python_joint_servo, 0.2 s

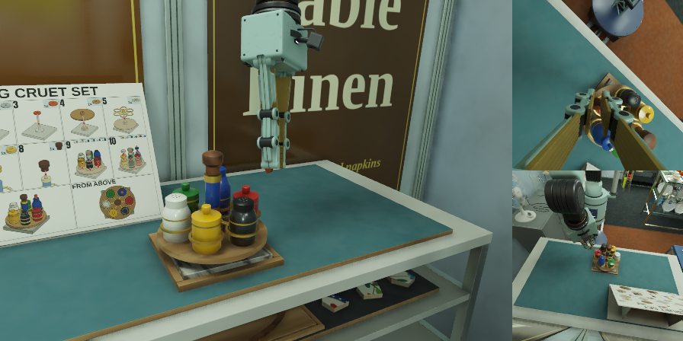R joints -3 40 91 9 65 -36, 772 91 178, -27 13 -95, -52 82 26, 12. Torso joints 161. Camera 174 451 381, 83 -45 -32, -47 -88 3
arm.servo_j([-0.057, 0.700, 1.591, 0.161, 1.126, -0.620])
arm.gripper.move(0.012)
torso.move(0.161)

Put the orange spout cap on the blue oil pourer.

arm.servo_j([-0.073, 0.644, 1.640, 0.223, 1.001, -0.754])
arm.gripper.move(0.009)
